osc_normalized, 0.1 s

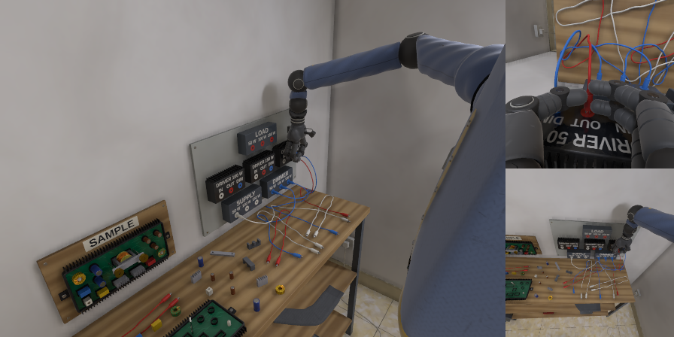R 796 -576 218, 7 -8 -99, 1 100 -8, 2, tips 0 -15 159, 15 7 161, -15 12 161. Base. Camera 113 538 750, 60 -70 -40, -77 -63 -6

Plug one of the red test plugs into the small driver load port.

[0.009, -0.003, -0.001, 0.000, 0.000, 0.000, 1.00, 0.000, 0.000, 0.000, 0.000, 0.000, 0.000, 0.000, 0.000, 0.000, 0.000, 0.000, 0.000]
